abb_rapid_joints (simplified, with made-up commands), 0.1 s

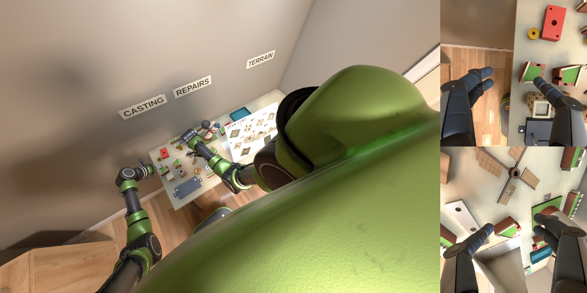R joints -5 11 76 -6 -110 24, 518 -244 910, 25 -34 -91, 92 -19 33, 67, tips 0 -42 146, 12 41 147, -12 41 147. L joints -6 11 74 44 -72 73, 592 90 920, 33 -6 -94, -12 -99 2, 68, tips 0 43 146, 12 -42 147, -12 -42 147. Torso joints 817. Base. Camera 86 -41 1805, 38 -31 -87, -62 -78 0
T_ROB_R: MoveAbsJ [-4.9,10.7,75.5,-6.1,-110.3,24.2], v10, fine, tool0;
T_ROB_R: g_MoveTo 66.7;
T_ROB_R: Set_thumb [0.0,-42.5,145.8];
T_ROB_R: Set_index [11.5,41.3,146.9];
T_ROB_R: Set_middle [-11.5,41.3,146.9];
T_ROB_L: MoveAbsJ [-6.1,10.9,74.1,44.1,-71.8,72.7], v10, fine, tool0;
T_ROB_L: g_MoveTo 67.6;
T_ROB_L: Set_thumb [0.0,42.9,145.9];
T_ROB_L: Set_index [11.5,-41.8,146.9];
T_ROB_L: Set_middle [-11.5,-41.8,146.9];
Set_torso [816.8];
Set_base [0.0,0.0,0.0];

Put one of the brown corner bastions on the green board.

T_ROB_R: MoveAbsJ [-9.0,0.5,82.6,-25.3,-107.8,12.3], v800, fine, tool0;
T_ROB_R: g_MoveTo 56.3;
T_ROB_R: Set_thumb [0.0,-40.5,145.8];
T_ROB_R: Set_index [11.5,39.3,146.9];
T_ROB_R: Set_middle [-11.5,39.3,146.9];
T_ROB_L: MoveAbsJ [-9.4,13.7,67.5,46.6,-73.9,57.8], v300, fine, tool0;
T_ROB_L: g_MoveTo 57.5;
T_ROB_L: Set_thumb [0.0,39.9,145.9];
T_ROB_L: Set_index [11.5,-39.8,146.9];
T_ROB_L: Set_middle [-11.5,-39.8,146.9];
